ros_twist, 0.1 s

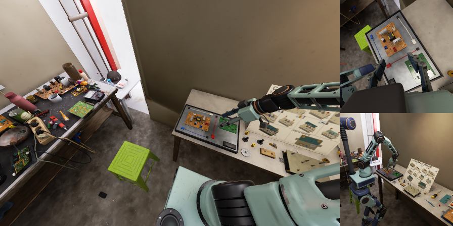R 423 17 928, 5 49 -87, 96 -27 -9, 77. Base. Camera -12 162 1462, 56 22 -80, 37 -93 0

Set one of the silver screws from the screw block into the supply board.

twist: {linear: {x: -0.042, y: -0.222, z: -0.004}, angular: {x: -0.35, y: 0.44, z: -1.26}}
gripper: {position: 0.070}
cmd_vel: {linear: {x: 0.000, y: 0.000}, angular: {z: 0.00}}
